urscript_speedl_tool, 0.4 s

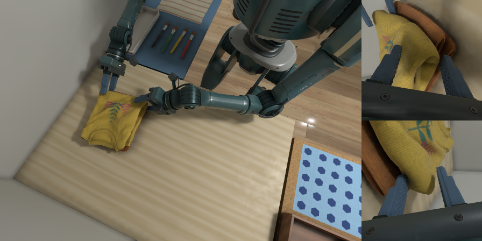R -272 607 368, -27 47 -84, -15 -88 -45, 43. L -131 615 317, -80 58 17, 56 82 -13, 56. Base. Camera 684, 1 93 38, 100 -1 0

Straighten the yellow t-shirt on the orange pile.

speedl(in_tool([-0.001, -0.017, 0.001, 0.00, 0.00, 0.00]), a=5) # right
rq_move(166) # right
speedl(in_tool([-0.001, 0.003, 0.000, 0.00, 0.01, 0.00]), a=5) # left
rq_move(139) # left
set_base([0.000, 0.000, 0.000])
